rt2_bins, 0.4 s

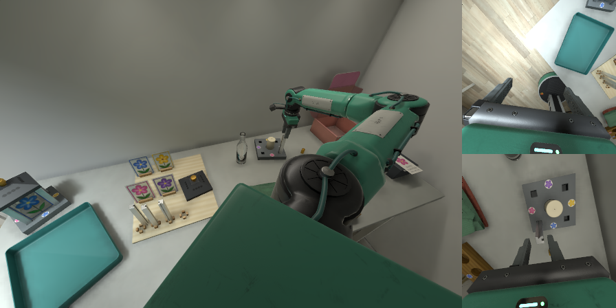R 249 -824 170, 0 0 -100, 56 -83 0, 36. L 591 382 463, 0 0 -100, 0 -100 0, 110. Base. Head -57 44. Camera 98 -70 722, 39 -60 -70, -84 -55 0

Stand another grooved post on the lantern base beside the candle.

0 145 173 176 128 127 134 172 128 128 128 128 128 128 0 128 128 128 128 128
